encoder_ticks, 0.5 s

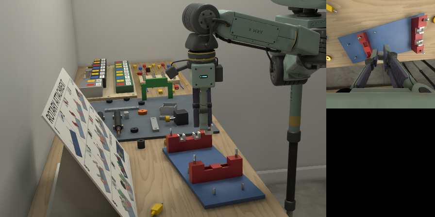R joints -75 110 80 68 75 106 19, 686 370 137, 0 0 -100, -28 -96 0, 13. Torso joints 590. Base. Camera 1058 1336 483, -26 -92 -29, -96 29 -5
1191,3295,2959,2824,2897,3254,2270,13,590,0,0,2048

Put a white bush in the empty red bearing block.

1174,3270,2996,2766,2924,3226,2206,9,590,0,0,2048
